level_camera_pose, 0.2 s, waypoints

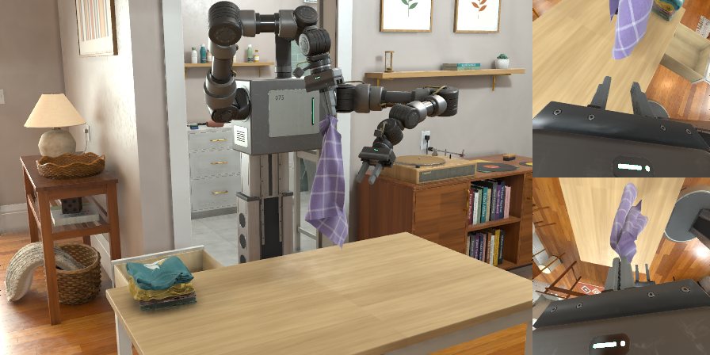R 190 155 1663, 22 97 -10, -69 23 68, 2. L 323 391 1808, -49 67 -56, -74 2 67, 36. Base. Camera 1445, 0 21 98, 100 1 0
R547539666522597490431523568002 L581598702451567444426502567036 B500500500

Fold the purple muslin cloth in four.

R545540666521598494436518574000 L578597701449565444426500568036
